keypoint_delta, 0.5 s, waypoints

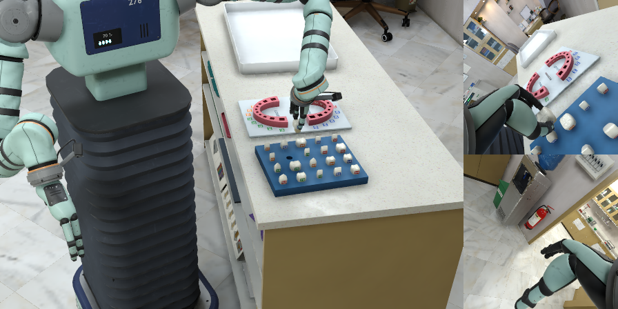R -310 793 875, 0 100 0, 48 1 -88, 81, tips 13 -10 103, 18 89 104, 3 90 105. L 180 899 1458, 0 100 0, 25 0 -97, 13, tips 13 -22 104, 13 -58 105, 6 -37 55. Base. Camera 999, 0 57 82, 100 0 0

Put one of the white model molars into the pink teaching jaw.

R500500500 L553500627498500513503499488t500495499i500505499m500500499 B500500500
